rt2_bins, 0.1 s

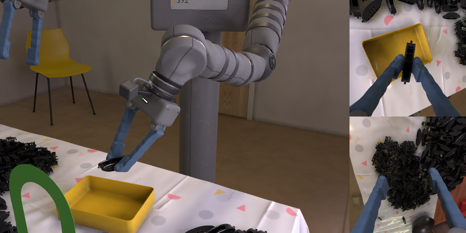R 485 -388 292, 32 -12 -94, 93 -16 34, 80. L 632 -108 115, 15 -50 -85, -63 -72 31, 14. Camera 1203 93 436, -92 -14 -35, -15 99 0

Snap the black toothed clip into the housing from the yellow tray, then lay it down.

0 128 127 128 128 128 128 90 129 124 114 142 122 128 255
